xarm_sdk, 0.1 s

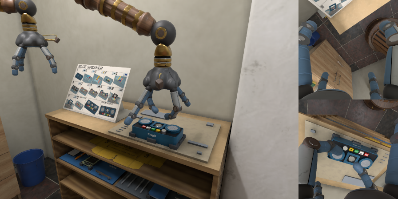R 523 -375 132, 1 0 -100, 58 81 0, 44, tips 0 -32 163, 142 0 161, -1 32 163, -145 0 159. L 609 297 262, 0 0 -100, 0 -100 0, 195, tips 0 110 179, 110 0 179, 0 -110 179, -110 0 179. Camera -52 -509 373, 91 29 -29, 30 -95 1
right.set_servo_cartesian([522.8, -375.2, 131.7, 179.7, 0.7, 144.2])
right.set_gripper_position(193)
right.move_thumb(0.0, -32.2, 163.1)
right.move_index(141.6, 0.1, 161.5)
right.move_middle(-0.5, 31.7, 163.1)
right.move_ring(-144.6, 0.1, 158.7)
left.set_servo_cartesian([609.3, 296.7, 261.6, 180.0, 0.1, 0.0])
left.set_gripper_position(850)
left.move_thumb(0.0, 109.8, 178.8)
left.move_index(109.9, 0.0, 178.8)
left.move_middle(0.0, -109.8, 178.8)
left.move_ring(-109.8, 0.0, 178.8)

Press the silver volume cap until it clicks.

right.set_servo_cartesian([516.9, -369.3, 160.2, 179.9, 0.2, 131.0])
right.set_gripper_position(194)
right.move_thumb(0.0, -32.5, 163.1)
right.move_index(146.1, 0.1, 157.6)
right.move_middle(-0.5, 32.2, 163.1)
right.move_ring(-145.6, 0.1, 157.9)
left.set_servo_cartesian([609.7, 296.7, 261.5, 180.0, 0.2, 0.0])
